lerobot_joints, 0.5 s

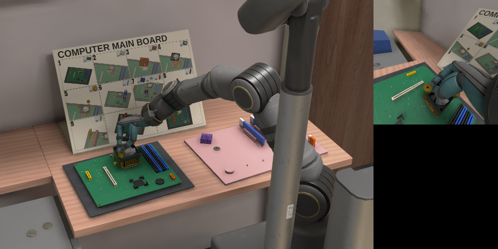R joints -41 28 -23 98 73 39 -48, 495 304 942, -24 44 -87, 87 49 1, 0, tips 9 38 99, 17 41 105, 6 37 56. Torso joints 502. Base. Camera -779 674 1831, 78 -34 -52, -40 -92 1
{"j1.pos": -41.2, "j2.pos": 27.9, "j3.pos": -23.4, "j4.pos": 97.7, "j5.pos": 72.7, "j6.pos": 39.3, "j7.pos": -48.2, "grip.pos": 0, "thumb_x.pos": 8.5, "thumb_y.pos": 37.6, "thumb_z.pos": 99.2, "index_x.pos": 16.5, "index_y.pos": 41.4, "index_z.pos": 105.1, "middle_x.pos": 5.6, "middle_y.pos": 36.7, "middle_z.pos": 55.7, "t1.pos": 502.5, "forward.pos": 0.0, "left.pos": 0.0, "turn_left.pos": 0.0}

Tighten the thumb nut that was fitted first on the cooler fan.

{"j1.pos": -41.3, "j2.pos": 27.7, "j3.pos": -23.4, "j4.pos": 97.9, "j5.pos": 72.6, "j6.pos": 39.3, "j7.pos": -48.2, "grip.pos": 23, "thumb_x.pos": 10.7, "thumb_y.pos": 15.3, "thumb_z.pos": 102.4, "index_x.pos": 15.5, "index_y.pos": 64.4, "index_z.pos": 108.2, "middle_x.pos": 5.6, "middle_y.pos": 36.9, "middle_z.pos": 62.5, "t1.pos": 502.5, "forward.pos": 0.1, "left.pos": 0.2, "turn_left.pos": 0.0}
